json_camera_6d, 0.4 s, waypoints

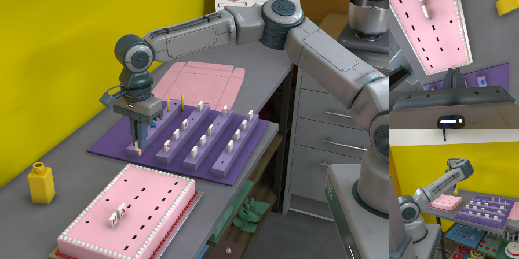R -131 28 1256, 0 86 51, -83 -28 49, 7. Base. Camera 804, 0 -86 -50
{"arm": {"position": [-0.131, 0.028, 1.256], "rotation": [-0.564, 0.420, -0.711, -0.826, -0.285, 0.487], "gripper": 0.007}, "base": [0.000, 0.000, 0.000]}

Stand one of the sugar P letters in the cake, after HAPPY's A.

{"arm": {"position": [-0.131, 0.027, 1.257], "rotation": [-0.564, 0.419, -0.711, -0.826, -0.285, 0.487], "gripper": 0.004}, "base": [0.000, 0.000, 0.124]}
